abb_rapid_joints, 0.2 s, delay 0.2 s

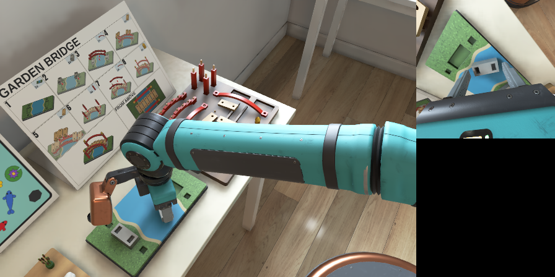R joints 1 3 108 0 69 -43, 666 -13 58, 0 1 -100, -66 75 0, 72. Camera 427 311 786, 22 -58 -79, -94 -35 -1
MoveAbsJ [1.4,2.6,107.6,0.4,69.5,-43.2], vmax, fine, tool0;
g_MoveTo 71.6;

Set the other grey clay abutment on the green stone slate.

MoveAbsJ [1.5,3.0,108.7,0.4,68.0,-43.8], vmax, fine, tool0;
